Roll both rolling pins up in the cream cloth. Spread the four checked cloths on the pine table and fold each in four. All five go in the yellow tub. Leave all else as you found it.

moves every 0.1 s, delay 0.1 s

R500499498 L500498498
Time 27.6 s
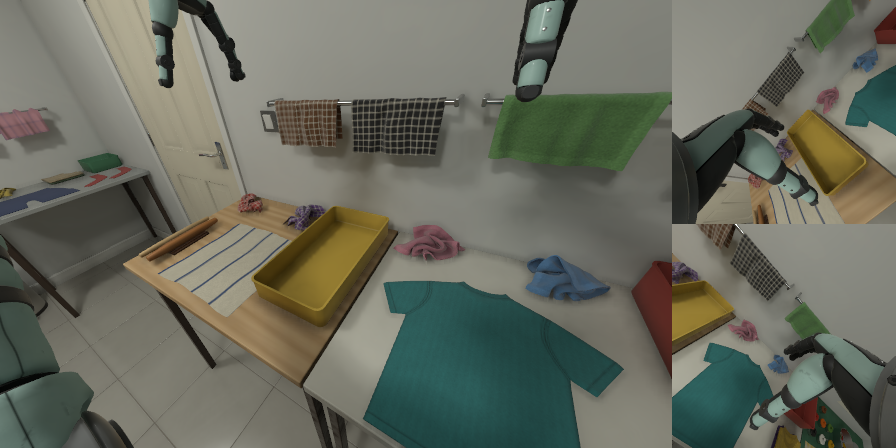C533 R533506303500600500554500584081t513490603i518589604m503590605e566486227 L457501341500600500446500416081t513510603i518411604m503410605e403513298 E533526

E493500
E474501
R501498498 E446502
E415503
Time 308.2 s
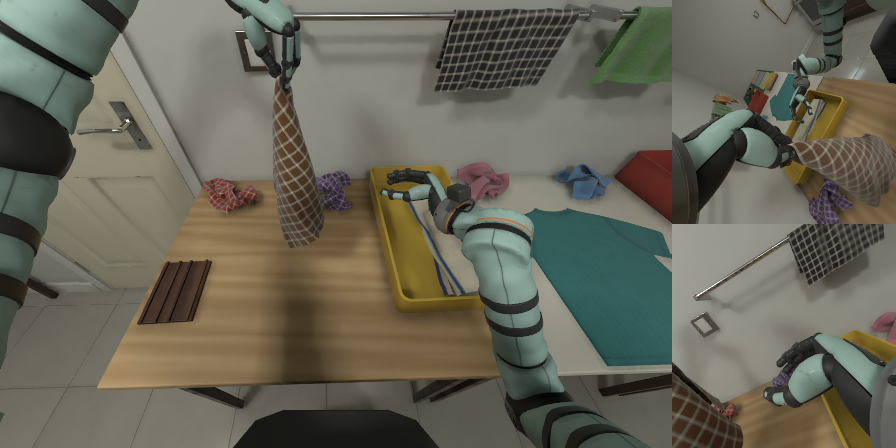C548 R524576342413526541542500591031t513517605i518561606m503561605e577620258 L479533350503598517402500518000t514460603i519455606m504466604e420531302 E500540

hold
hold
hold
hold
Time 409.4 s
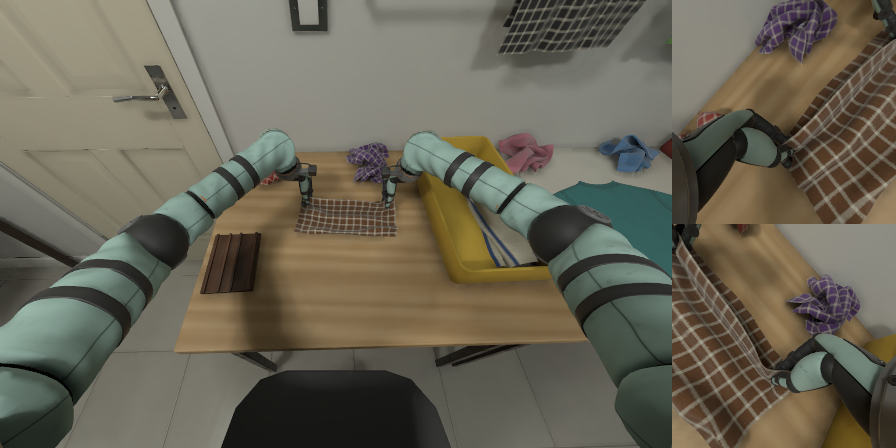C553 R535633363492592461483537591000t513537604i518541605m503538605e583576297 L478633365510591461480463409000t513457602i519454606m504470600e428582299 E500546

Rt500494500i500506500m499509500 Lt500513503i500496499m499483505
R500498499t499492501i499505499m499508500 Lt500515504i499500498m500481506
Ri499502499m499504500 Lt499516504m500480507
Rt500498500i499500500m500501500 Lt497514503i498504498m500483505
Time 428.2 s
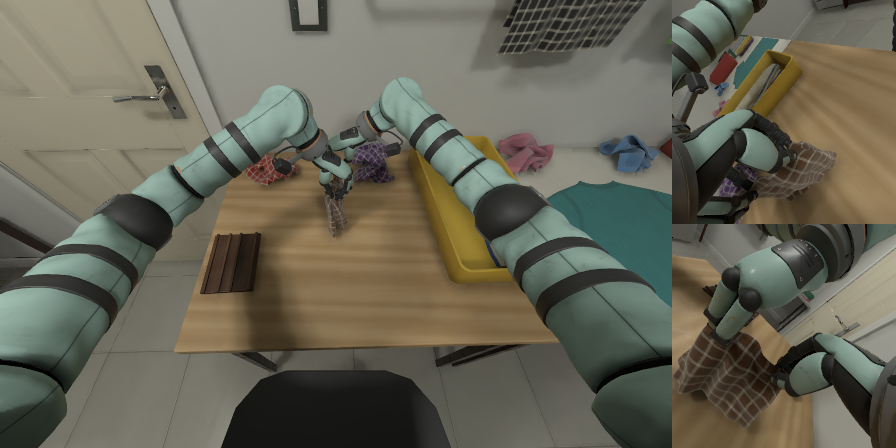C553 R498602366483599501401483504000t515535603i519548605m505546604e562571303 L497602344488599500401488503000t514464603i518452605m504454604e424573302 E500546

L497495499
R500498498500500501500
hold
hold
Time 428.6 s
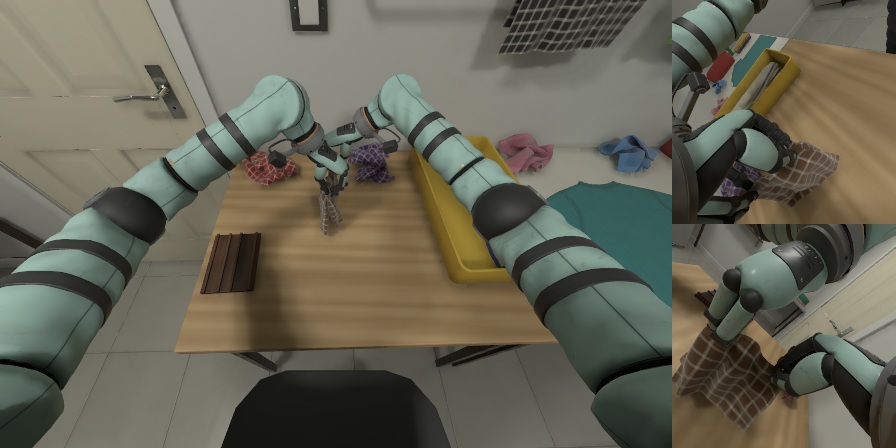C553 R496600366480598501402480504000t515535603i519548605m505546604e561571303 L495600344486599500401486503000t514464603i518452605m504454604e423571303 E500546

hold
hold
hold
hold
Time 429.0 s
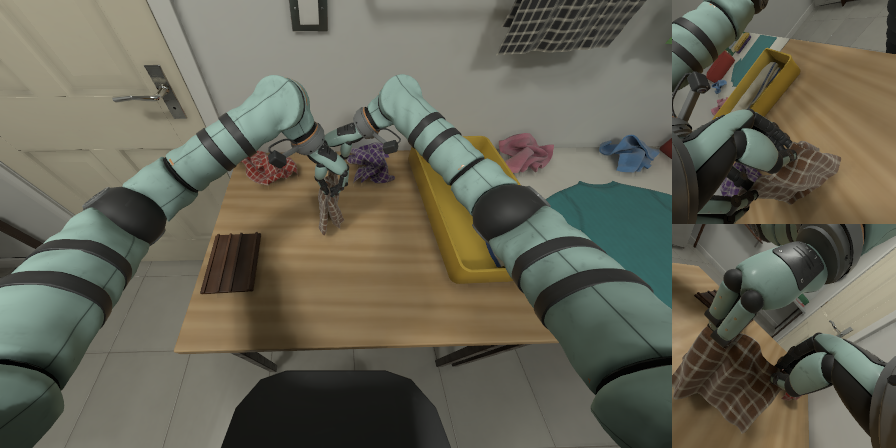C553 R496600366479598500402479504000t515535603i519548605m505546604e561571303 L495600345486599500401486503000t514464603i518452605m504454604e423571303 E500546

hold
hold
hold
hold
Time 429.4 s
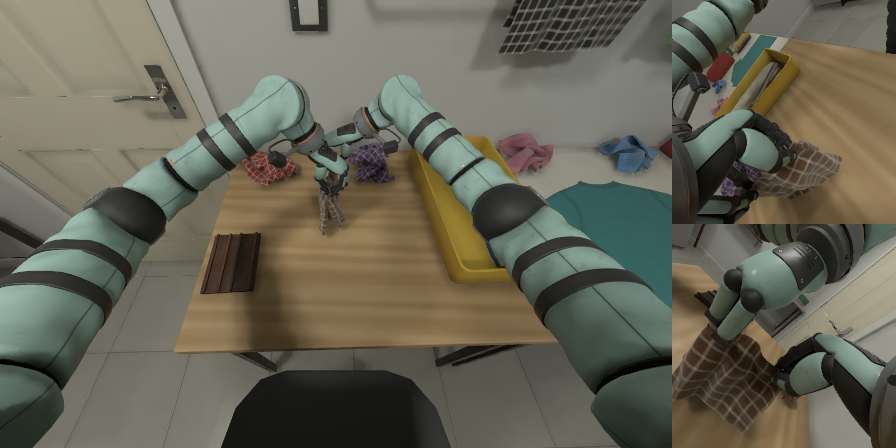C553 R496600366479598500402479504000t515535603i519548605m505546604e561571303 L495600345486599500401486503000t514464603i518452605m504454604e423571303 E500546

hold
hold
hold
hold
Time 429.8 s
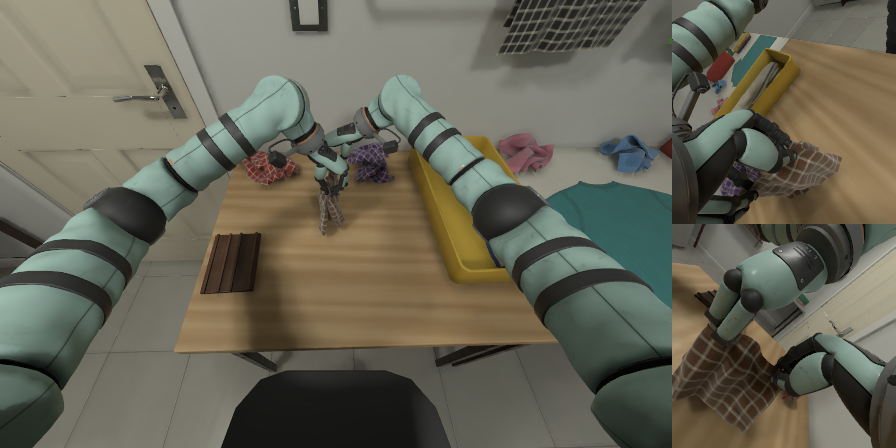C553 R496600366479598500402479504000t515535603i519548605m505546604e561571303 L495600345486599500401486503000t514464603i518452605m504454604e423571303 E500546

hold
hold
hold
hold
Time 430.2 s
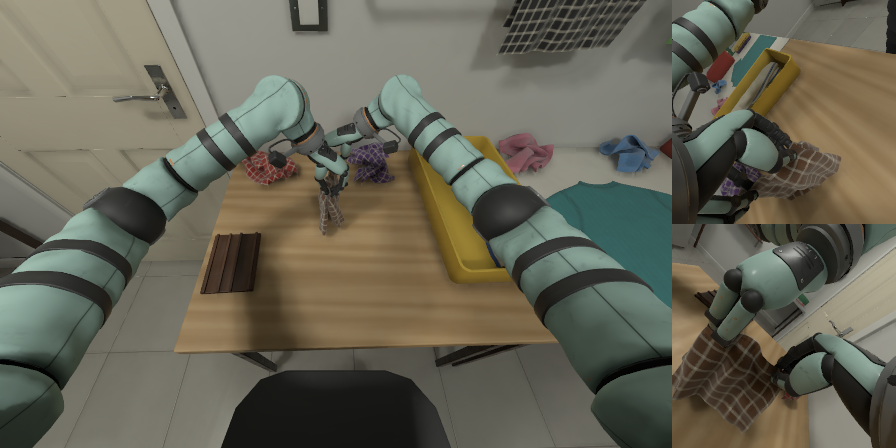C553 R496600366479598500402479504000t515535603i519548605m505546604e561571303 L495600345486599500401486503000t514464603i518452605m504454604e423571303 E500546

hold
hold
hold
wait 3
R494501498 L495501499500500502500
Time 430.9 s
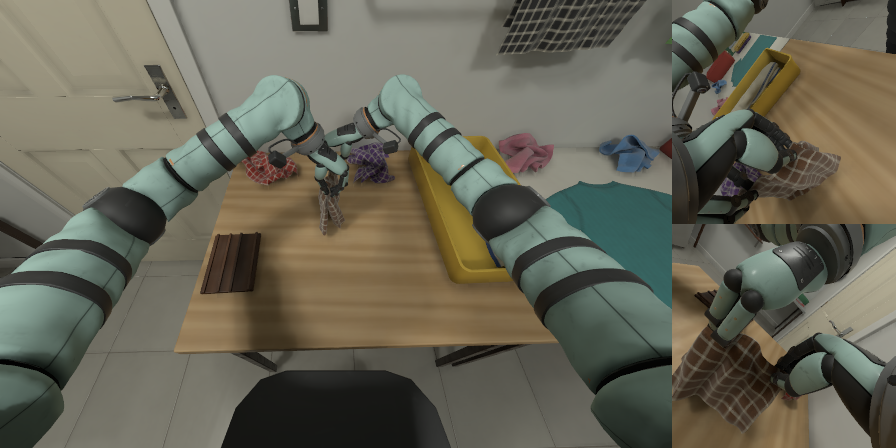C553 R496600366479598500402479504000t515535603i519548605m505546604e561571303 L495600345486599500401486503000t514464603i518452605m504454604e423571303 E500546

R489504498 L490504499500500503500
R488507498 L489507498500500504500
R490510499 L492510498501500505500
R500511499501500502500 L501511499501500506500
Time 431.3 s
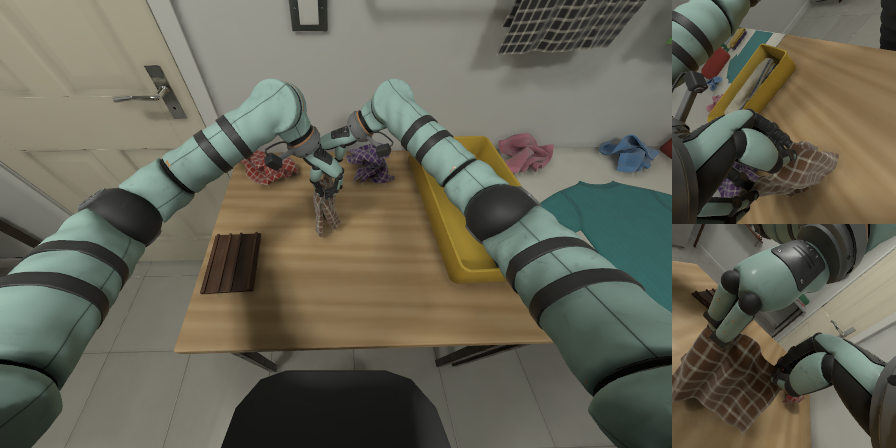C553 R492603366479598500402479504000t515535603i519548605m505546604e558572303 L491603344482598500402482503000t514464603i518452605m504454604e422571302 E500546

R510511498501500504500 L510511499500500506500
R517510498500500506500 L517510499500500506500
R519508498500500506500 L519509498500500506500
R520506498500500505500 L519506499501500505500
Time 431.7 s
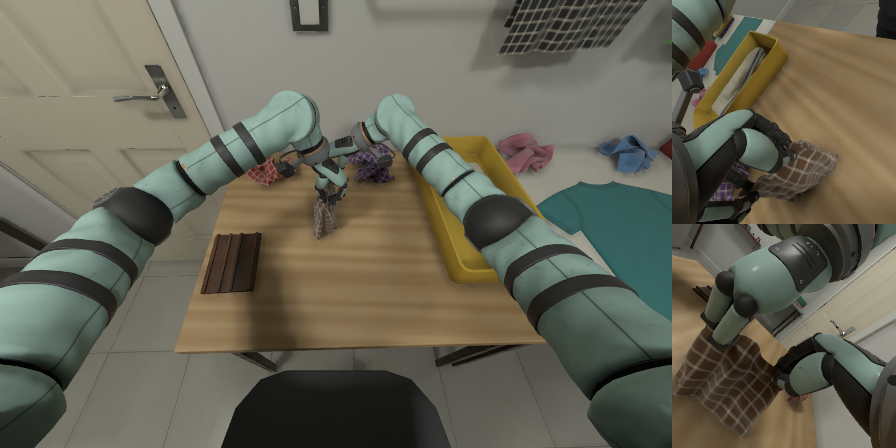C553 R495608366474597501404474504000t515535603i519548605m505546604e560576302 L494608345473596500404473503000t514464603i518452605m504454604e427571303 E500546

R519504498500500505500 L519504499501500504500
R519504498500500505500 L519504498500500504500
R520504498500500504500 L519503498500500504500
R519504499501500504500 L519504499501500504500
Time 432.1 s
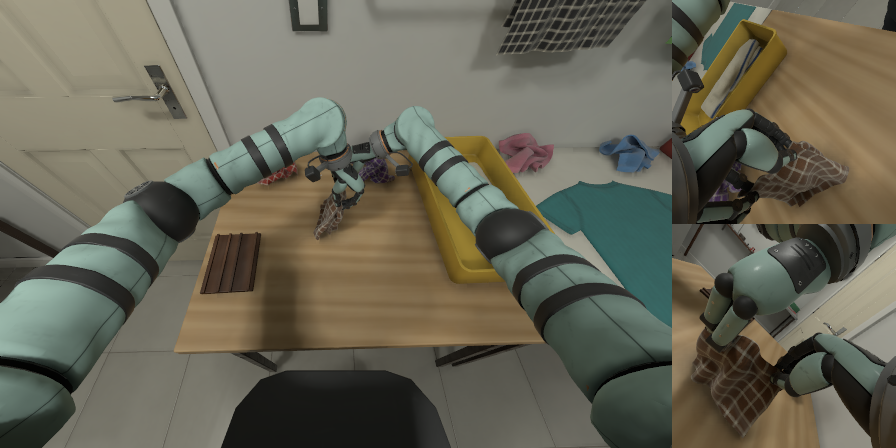C553 R503611365466594501406466504000t515536603i519548605m505546604e566581299 L502611344466594501406466503000t514464603i518452605m504454604e437570305 E500546

R517505499500500504500 L518505499501500504500
R517507498500500503500 L516507498500500503500
R516509498500500502500 L515508498500500502500
R515509498500500502500 L515510499501500502500
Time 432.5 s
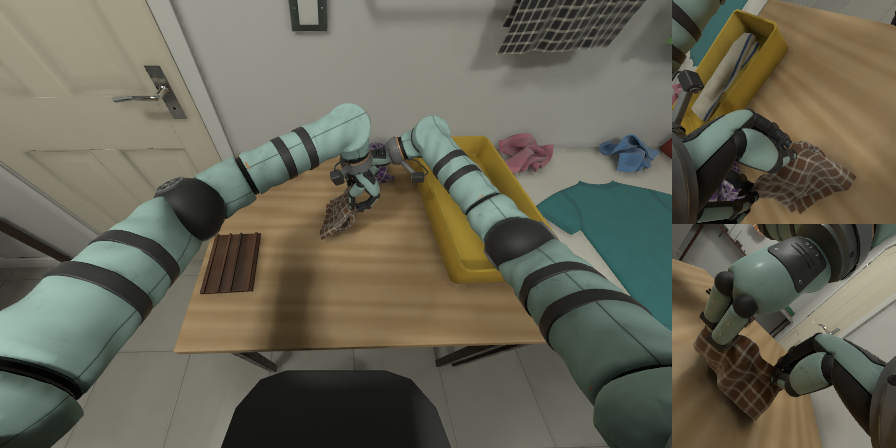C553 R511614365461592501408461504000t515536603i519548605m505546604e570584297 L510614344460592501408460503000t514464603i518452605m504454604e447569305 E500546

R515510498500500502500 L515510499501500502500
R515511498 L514510498
R514510499 L514511498
R513510499500500500500 L513511499
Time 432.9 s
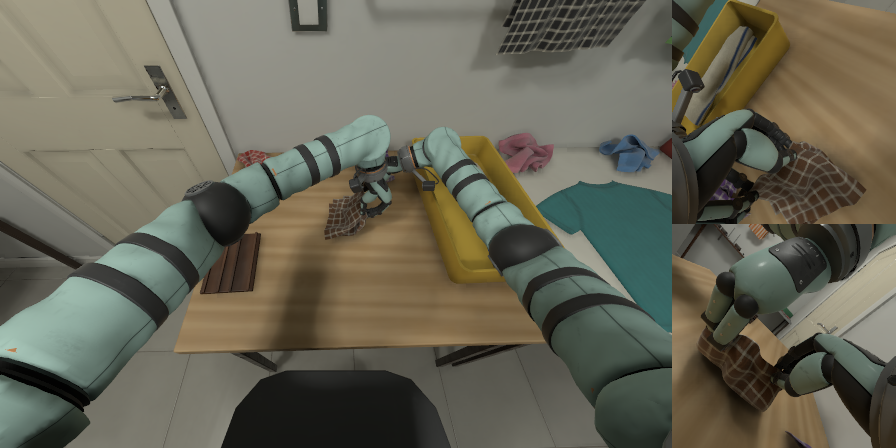C553 R518619365458591501409458504000t515536603i519548605m505546604e572586296 L517619344458591501409458502000t514464603i518452605m504454604e457569303 E500546

R513511498 L513511499
R513512498 L513512498500500500500
R512511498 L512512498
R509508498 L509509498e522493493
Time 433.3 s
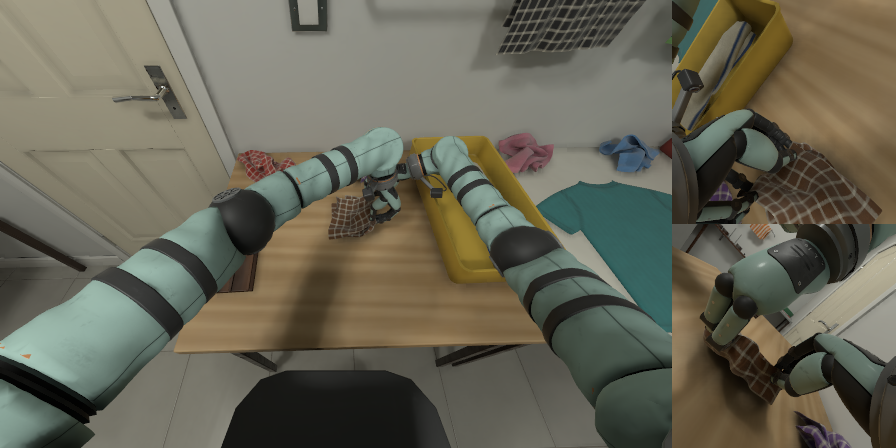C553 R524625365458591501409458504000t515536603i519548605m505546604e572586295 L523626344457590500410457502000t514464603i518452605m504454604e466569299 E500546

R506506498 L505505498
R502502498 L501501499
hold
Rm499490495
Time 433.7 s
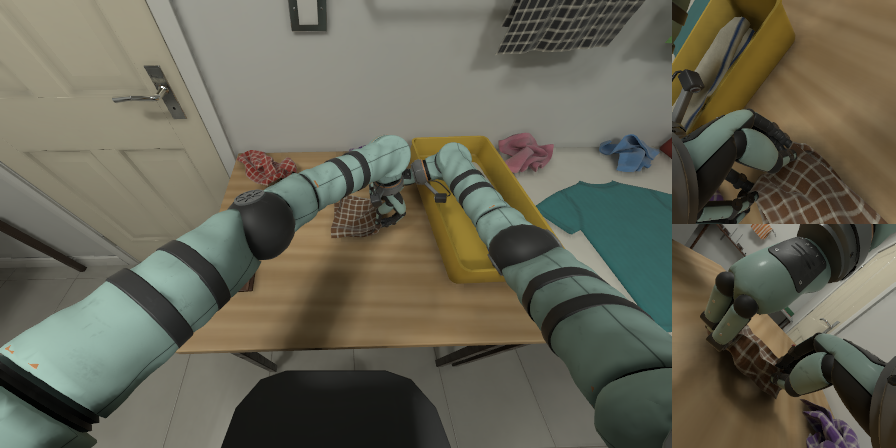C553 R527629366458591501409458504000t515536603i519548605m505546604e571585296 L527629344457590501410457502000t514464603i518452605m504454604e473568297 E500546

hold
hold
hold
R499497497i497477488
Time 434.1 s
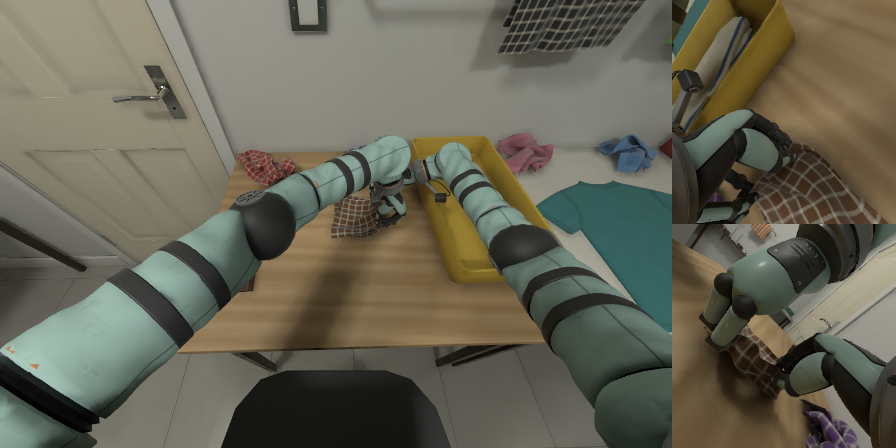C553 R527629366458591501409458504000t515536603i519548605m504546604e571585296 L527629345457591501410457502000t514464603i518452605m504454604e473568297 E500546

L497497497
hold
L497498497
hold
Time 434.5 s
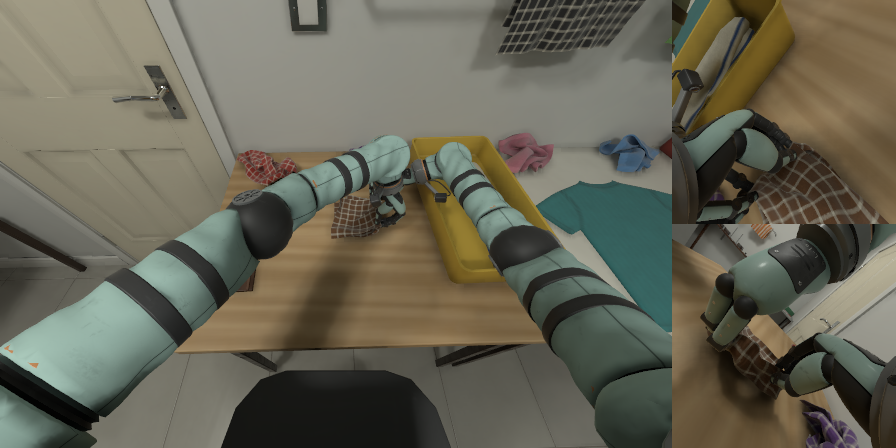C553 R527629365458591501409458504000t515536603i519548605m504546604e572586295 L526629344458591501410458502000t514464603i518452605m504454604e472568297 E500546

hold
hold
R501498498 L500498498500500499500
R503498498 L502498498500500497500
R505497498501500499500 L504498498501500495500
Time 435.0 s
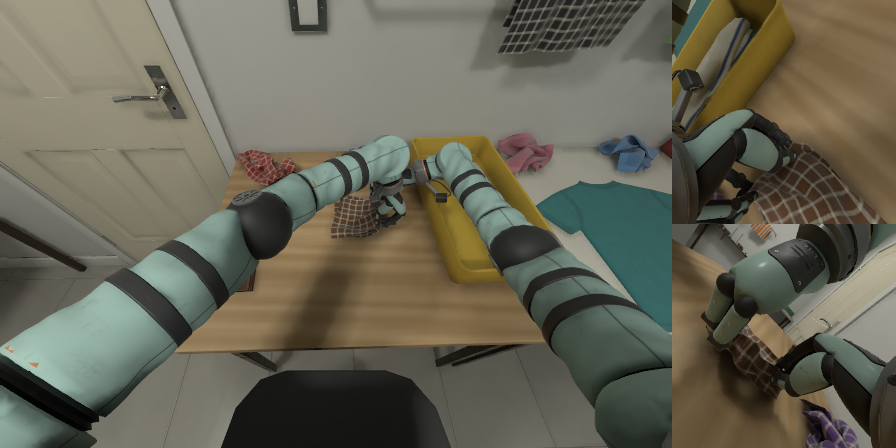C553 R528629365458591501409458504000t515536603i519548605m504546604e572586296 L527629344459591501409459502000t514464603i518452605m504454604e472568297 E500546

R506497497500500498500 L505498498501500494500e497499503
R506498497500500498500 L505498498500500494500e499497502
R506498498500500498500 L505498498500500494500e499499501
R507498498500500498500 L506498498500500493500e499500500
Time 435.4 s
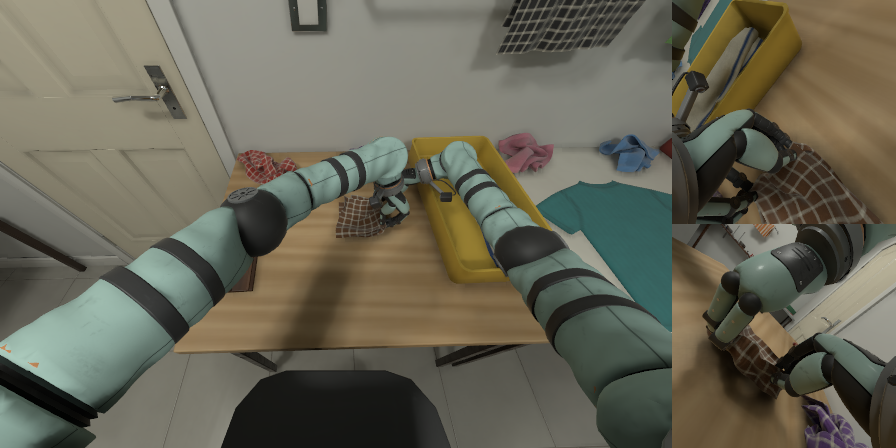C553 R531629365460592501408460504000t515536603i519548605m504546604e573586295 L530629344466594501406466502000t514464603i518452605m504454604e470568298 E500546

R507498497500500498500 L505498498500500493500e499501501
R505498497 L503499498500500495500e500501500
R503498498500500499500 L502499498500500497500e502500500
R501498498 L501498498500500498500
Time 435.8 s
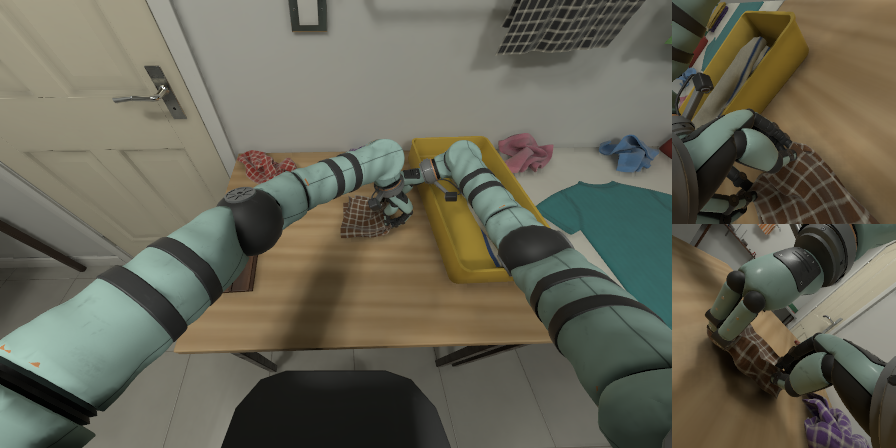C553 R534629365462593501407462504000t515536603i519548605m504546604e575585295 L533630344474597501403474502000t514464603i518452605m504454604e468568299 E500546

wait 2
L498498498
Rt502528484i498478489m500491495 Lt503473485
Rt500515493i498489495m500501499 Lt501486493i499509496m500499499
Rt498487502i500512501m500515502 Lt499513502i500487501m499482502
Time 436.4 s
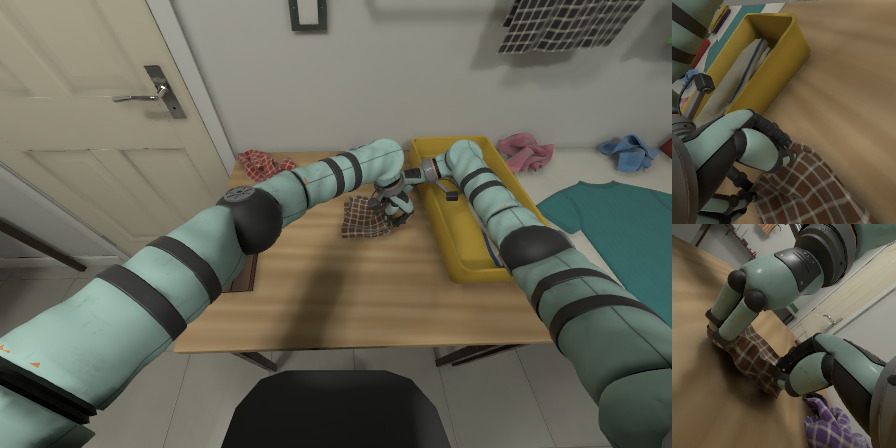C553 R534629365463593501407463504000t514536603i518548605m503546604e575585295 L533629344475597501403475502000t514464603i518452605m504454604e468568299 E500546

Rt498467502i500525501m501531501 Lt499533502i500473501m499470501
Rt499461501i501529500m501529500 Lt499539502i500470501m500473501
Rt500472500i500522499m500519499 Lt500528500m500482499
Rt500488499i500510499 Lt500512499i500491499
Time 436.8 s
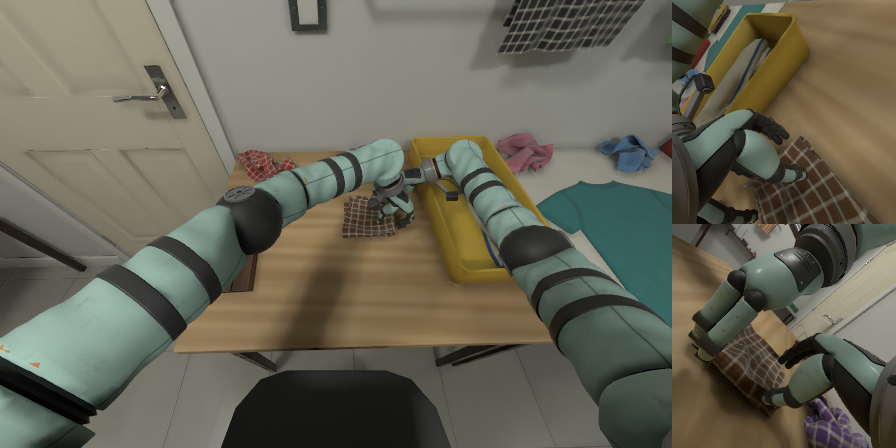C553 R534629365463593501407463504054t513506605i518572606m504574605e575585295 L533629344475597501403475502055t513494606i518426606m503426606e468568299 E500546

Rm500503500
Rm500501500
hold
hold
R499487498500500496500t500501500m500499500e507495501 L498488497500500497500t500498500i500502500m500501500
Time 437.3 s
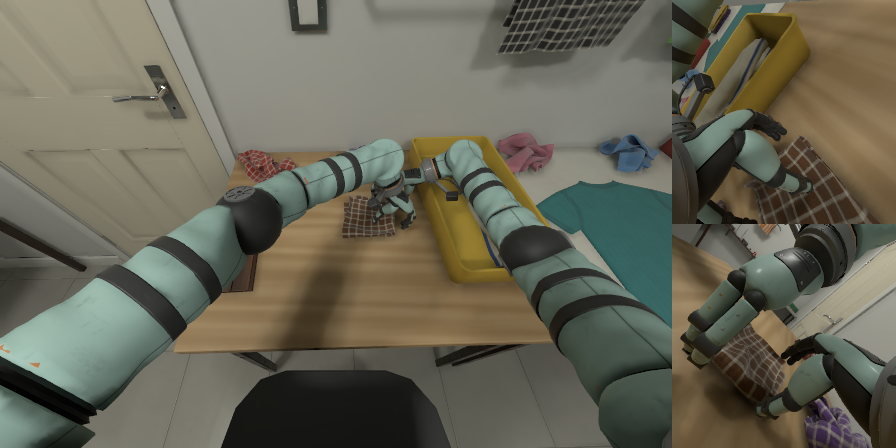C553 R534629365463593501407463504066t513500605i518579606m504578605e575585295 L533629344475597501403475502067t513500605i518421605m503421605e468568299 E500546

R498477498500500492500t500507500i500496500m500497500e512492501 L497477495500500494500t500492501i500505501m500503501
R498475497500500491500t500503500i500497500e510490501 L494473493500500492500t500499500i500501500m500501500
R498475496500500490500t500508500i500495500m500496500 L492474491500500491500t500491500i500506500m500504500
R499479496500500490500t500501500i500499500m500498500 L487478489500499491500t500501500i500500499m500502500
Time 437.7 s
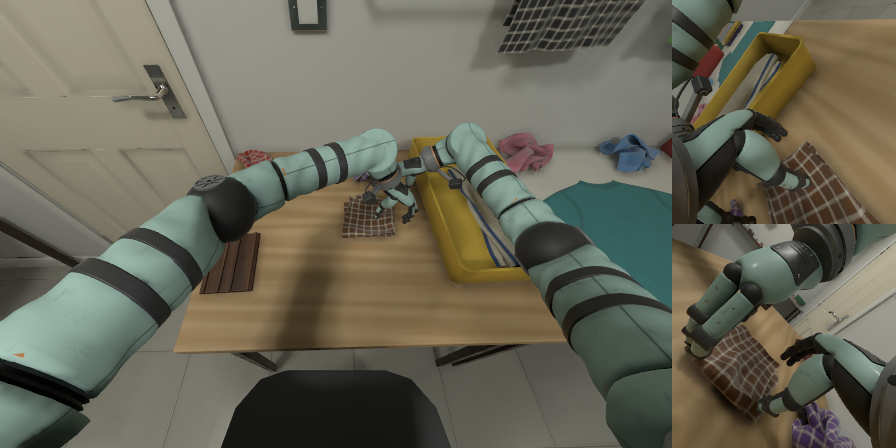C554 R534621365474596501404474504060t513504605i518576606m504576605e580583294 L532621342485599501401485502060t513496605i517424606m503423605e458566303 E500546

R501483496500500492500t500504500i500498500m500498500 L481482488499497493500t500497500i500502500m500502500
R502486496499500493500t500510500i500493500m500496500 L473486488499495494500t500488499i500508500m500506500
R504489495499500493500t500499500i500501500m500499500 L466488487500494494500t500502500i500502500m500501500
R505491494500500495500t500504500i500498500m500497500 L458490485500493496500t500495500i500506500m500504500
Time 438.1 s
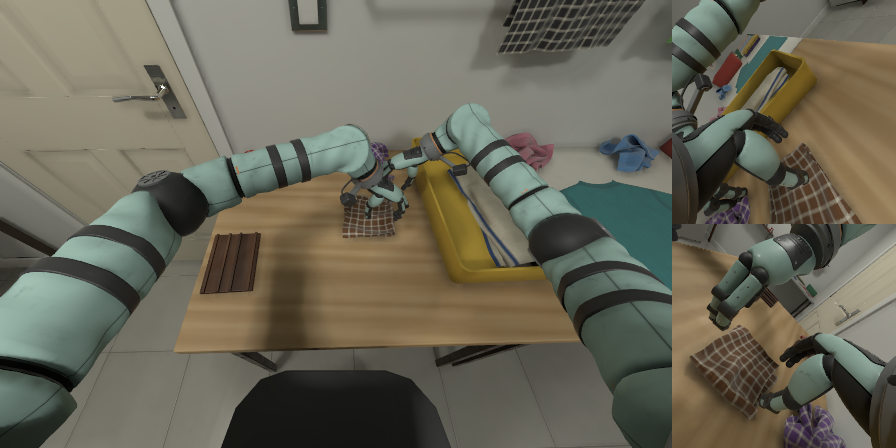C554 R535615364485599500401485504052t513508605i517573606m504573605e583579295 L525614338494600501400494498053t513492605i517427605m504426605e440567306 E500546

R506493493500500496500t500496500i500501500m499500500 L455492484499492497500t500505500i500497500m500501500
R506495494m499500500 L461495486499492498500m500501500
R504496495m500501500 L470497490499494500500
R503498497 L483499495499497500500
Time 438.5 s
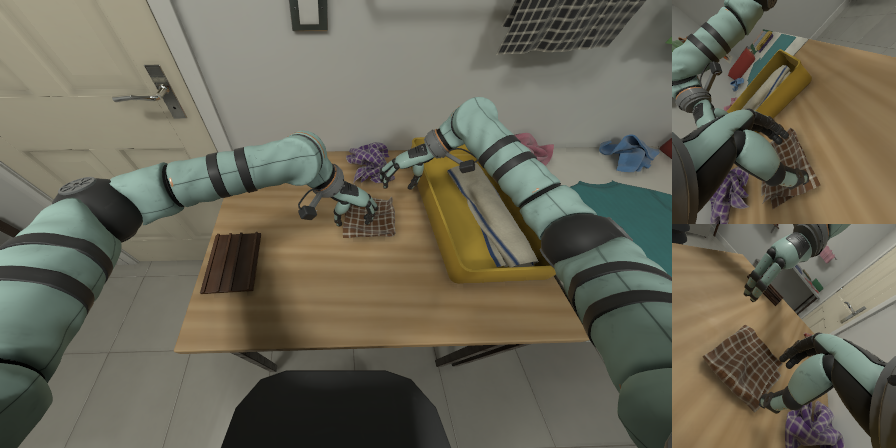C553 R539612361491600500400491505051t513508605i517572606m503572605e588577294 L507611332500600501401500485051t513492605i517429606m504429605e418567303 E500546

hold
hold
hold
hold
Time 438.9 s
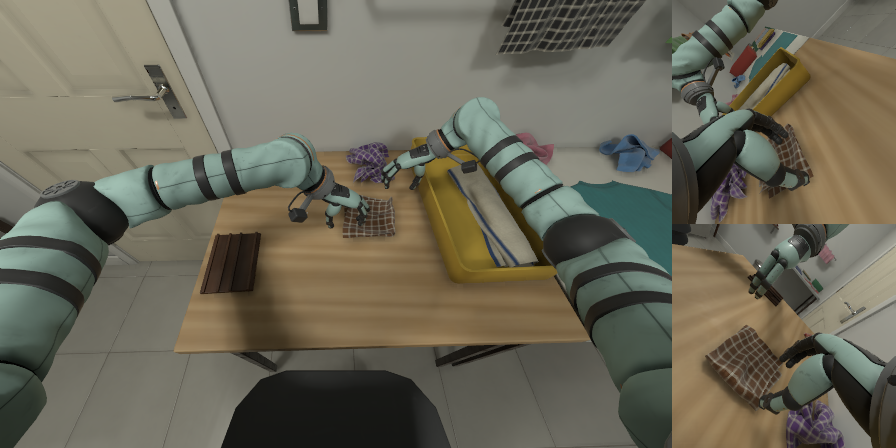C554 R539612361491600500400491504052t513507605i517572606m503572605e588577294 L504611331500600500401500484052t513493605i517428605m504429605e413567301 E500546

hold
hold
L501499500
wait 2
L499498499
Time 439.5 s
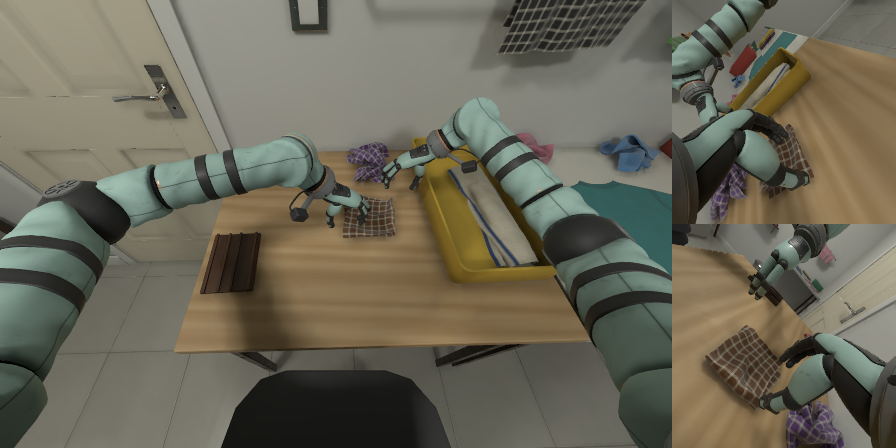C553 R539612361491600500400491504052t513507605i517572606m503572605e588577294 L504611331500600500401500484052t513493605i517428605m504429605e414567301 E500546

hold
R498502497500500499500t500501500m500499500 L494497498500499500500t500499500i500501500m500501500
R496509495500501497500t500506500i500497500m500498500 L486496497500497500500t500494500i500504500m500502500
R494515493500503496500t500500499i500500499m500499500 L477495496501495500500t500497500m500503500
R493521491500504495500t500506500i500496500m500497500 L470493496500493500500t500492500i500506500m500503500
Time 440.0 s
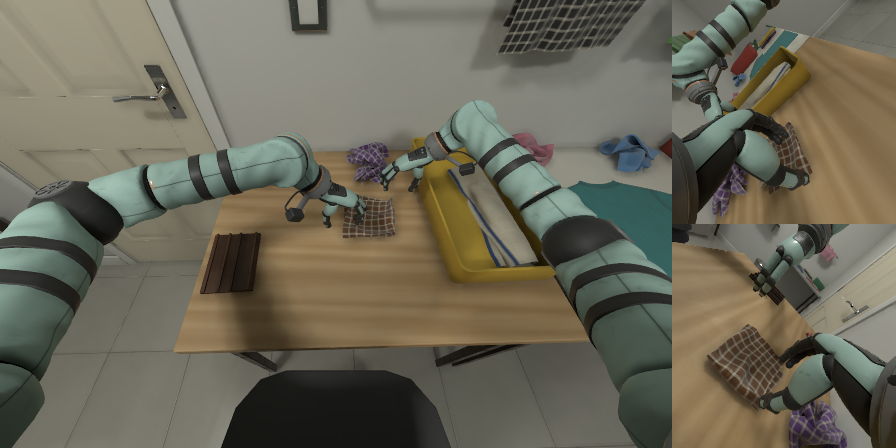C554 R538615360493600500400493505050t513508605i517571606m503572605e588578293 L501611331500600500402500482050t513492605i517429605m504429605e411566300 E500546

R493523490500504496500t500499500i500499500m500499500 L467492495500492500500t500500499i500501500
R494521492500503497500t500499500 L468493494500492500500t500496500i500503500m500502500
R496519494i500501500 L470493494500491500500t500502500i500499500m500501500
R497517496500500499500 L472493495499491501500
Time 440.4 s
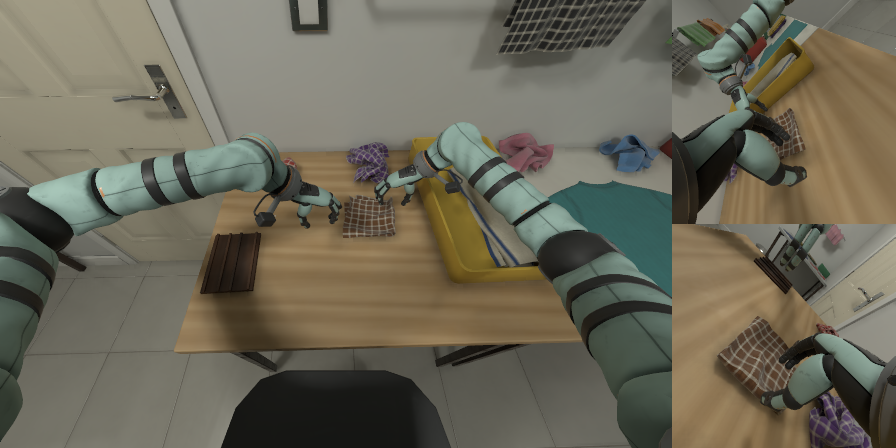C553 R536625357499600500401499511046t513510605i517569605m503570605e588584291 L488608330500600501405500470042t513488604i517433605m504432605e398563295 E500546

R499515497 L475494495499491501500
R499513498 L476494495500491500500
R499510498 L480495495500492500500
R500506498 L486496495500493500500
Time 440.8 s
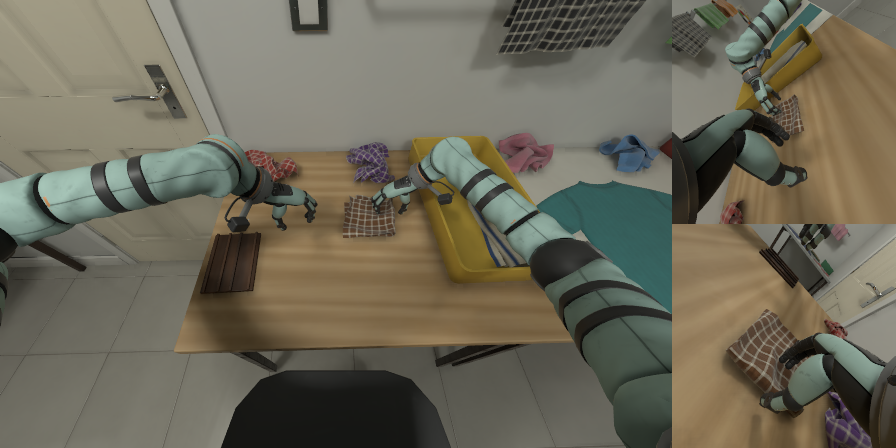C553 R535632356500600500401500511048t513509605i517570605m503570605e587587290 L476606328500600500410500457043t513489605i517432605m504433605e388559288 E500546

R500503499 L492496497500496500500
hold
L500499499
hold
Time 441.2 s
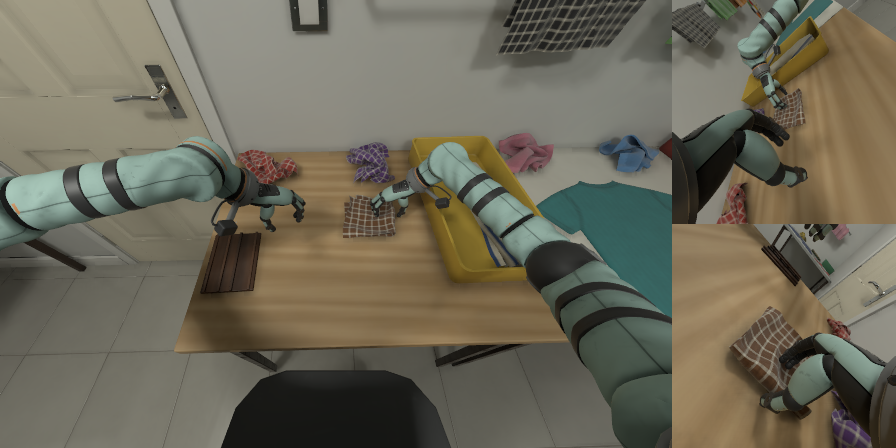C553 R535635356500600500401500511048t513509605i517570605m503570605e586588289 L472605327500600500413500451044t513489605i517432605m504433605e385558285 E500546

hold
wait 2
R502499499
L501498499
hold
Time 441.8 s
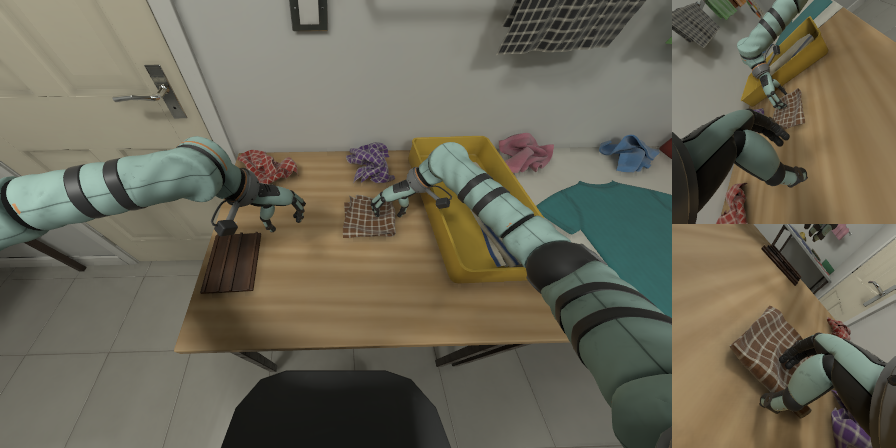C553 R536635356500600500401500511048t513509605i517570605m503570605e586588289 L472605327500600500413500451044t513489605i517432605m504433605e385558285 E500546

hold
L500499499
hold
R500499499
R500501499
R500501499
R500500499
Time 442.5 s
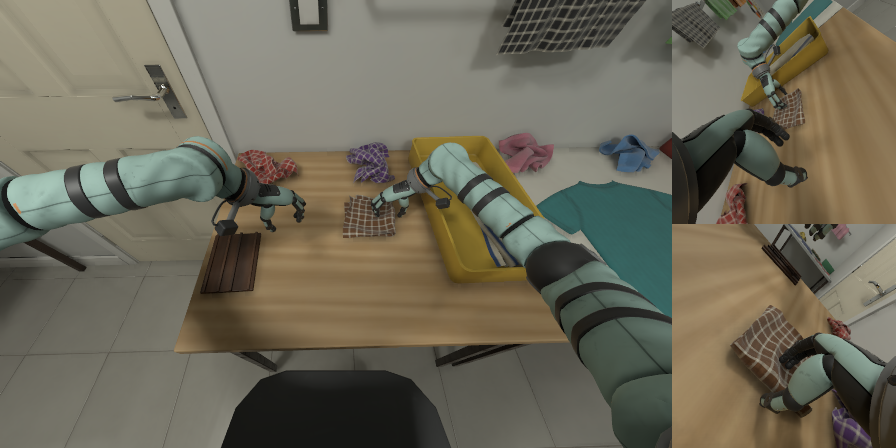C553 R536635356500600500401500511048t513509605i517570605m503570605e586588289 L472605327500600500413500451044t513489605i517432605m504433605e385558285 E500546

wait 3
R500499499
Rt500502500i500498500m500498500
R500499499t500505500i500497500
R500500499t500502500i500498500
Rt500504500i500497500
